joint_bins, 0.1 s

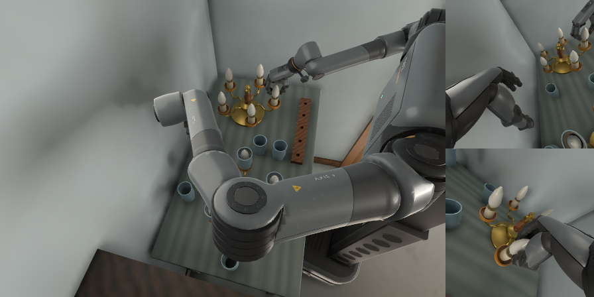R joints -8 58 -27 122 25 -49 33, 468 -273 176, -1 0 -100, 97 25 -1, 26, tips 15 25 123, 26 69 125, 6 67 123, -14 43 57. L joints 88 68 -94 102 102 -35 -5, 630 134 364, 0 0 -100, -62 78 0, 76, tips 16 0 124, 28 -93 125, 6 -93 125, -13 -40 67. Torso joints 849. Base. Camera 252 500 1018, 30 -42 -86, -88 -46 -8

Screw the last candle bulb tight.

128 107 128 125 100 103 158 30 128 128 128 128 128 128 128 128 128 128 128 128 128 128 128 128 128 128 129 202 128 128 128 128 128 128 128 128 128 128 128 128 128 128 128 128
